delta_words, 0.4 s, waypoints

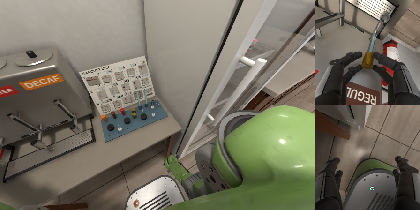R 130 1082 198, 15 99 4, 79 -9 -61, 126, tips 18 -74 147, 18 74 147, -18 74 147, -18 -74 147. L -736 359 180, -22 89 40, -61 20 -77, 24, tips 18 20 147, 18 -20 147, -18 -20 147, -18 20 146. Base. Head -26 50. Camera 1404, 0 77 64, 100 0 0

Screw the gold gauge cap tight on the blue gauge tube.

R right 0t500500500i500500500m500500500r500500500 L right 0 tipaway 11 ccw 46 tipright 21 open 1t500501500i500500500m500500500r500500500 B500500500
